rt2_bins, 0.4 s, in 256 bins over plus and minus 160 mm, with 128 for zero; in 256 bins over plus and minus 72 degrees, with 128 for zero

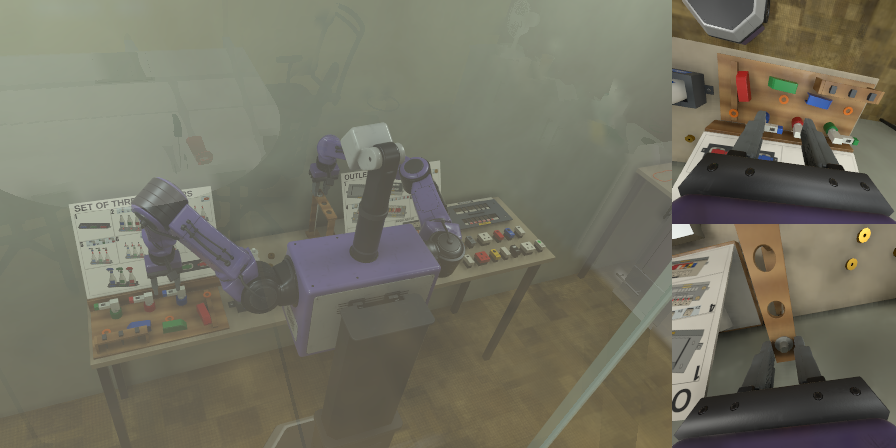R 664 -128 224, 14 0 -99, -3 100 0, 30. L 370 443 173, 0 0 -100, -3 100 0, 50. Base. Camera -717 455 1361, 68 -33 -65, -34 -93 12

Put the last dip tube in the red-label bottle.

0 128 128 128 128 128 128 194 128 128 128 128 128 128 119 128 128 128
